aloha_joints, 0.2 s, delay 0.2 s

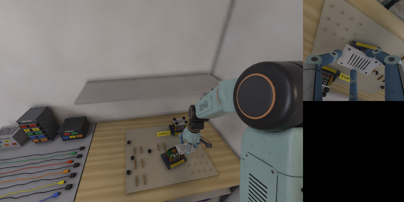R joints 10 19 117 2 38 -102, 421 -75 144, 2 1 -100, 1 100 1, 62, tips 0 -38 146, 34 20 146, -34 19 147. Torso joints 313. Base. Camera 56 195 734, 81 -14 -56, -17 -99 0
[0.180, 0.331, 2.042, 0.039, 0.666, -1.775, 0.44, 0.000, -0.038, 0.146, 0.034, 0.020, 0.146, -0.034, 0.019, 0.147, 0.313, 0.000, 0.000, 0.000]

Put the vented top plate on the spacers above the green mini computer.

[0.070, 0.366, 1.997, 0.030, 0.667, -1.872, 0.33, 0.000, -0.032, 0.145, 0.026, 0.016, 0.144, -0.025, 0.015, 0.145, 0.313, 0.000, 0.000, 0.000]
